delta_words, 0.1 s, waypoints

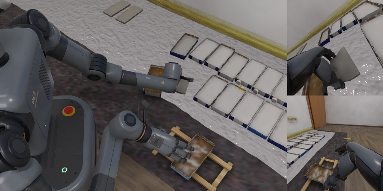R 114 869 513, 46 80 38, 73 -10 -67, 96, tips 17 -13 122, 29 106 123, 6 107 125, -18 107 121. L 165 1074 982, -1 100 2, -23 2 -97, 83, tips 16 3 123, 28 -96 124, 6 -97 124, -13 -40 60. Camera 1095, 0 77 64, 100 0 0

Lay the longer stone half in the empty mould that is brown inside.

R right 0 tipaway 0t500500501i500500501m500500500r500500500 L left 3 up 41 near 1 ccw 1 close 14t502477501i499511501m500510500r500499497
